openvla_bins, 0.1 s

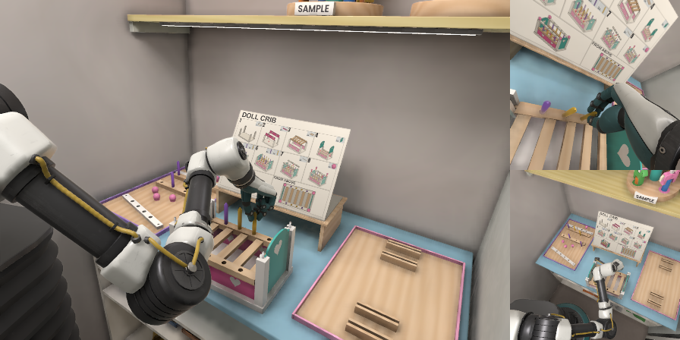R -2 122 855, -5 93 37, 75 -21 63, 3, tips 15 38 125, 24 56 125, 6 56 125, -10 41 61, -21 40 55. Base. Camera 601, 3 -92 -40

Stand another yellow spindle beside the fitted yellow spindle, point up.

128 128 128 128 128 128 0 129 126 129 129 129 129 128 129 129 128 128 128 128 128 128 128 128 128
